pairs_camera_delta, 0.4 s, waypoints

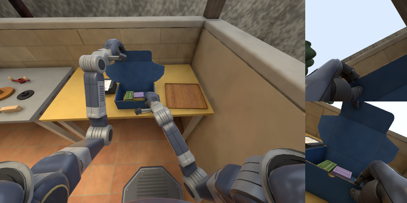R -42 -1 649, -33 22 92, -4 -98 22, 0, tips 16 40 123, 17 52 124, 6 45 63, -10 42 56, -22 42 51. L -165 -270 570, 22 -9 97, 2 100 8, 0, tips 17 -41 124, 24 -55 125, 5 -52 125, -13 -51 123, -28 -56 110. Base. Head -2 50. Camera 582, 0 -64 -77

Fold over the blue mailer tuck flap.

R: position x=+0 y=+0 z=+0 rotation rx=+0.1 ry=+0.0 rz=+0.0 grip=+1 thumb thumb_x=+4 thumb_y=+29 thumb_z=-15 index index_x=+7 index_y=-30 index_z=-18 middle middle_x=+0 middle_y=-1 middle_z=+0 ring ring_x=+0 ring_y=-1 ring_z=+1 little little_x=+1 little_y=+0 little_z=+0 | L: position x=+1 y=+17 z=+22 rotation rx=+14.0 ry=-0.6 rz=+0.0 thumb thumb_x=+2 thumb_y=-34 thumb_z=-19 index index_x=-4 index_y=+17 index_z=-8 middle middle_x=+0 middle_y=+9 middle_z=-5 ring ring_x=+1 ring_y=+8 ring_z=-3 little little_x=+0 little_y=+4 little_z=-1 | base forward=+0 left=+0 turn_left=+0.0 | head pan=-0.1 tilt=+0.0
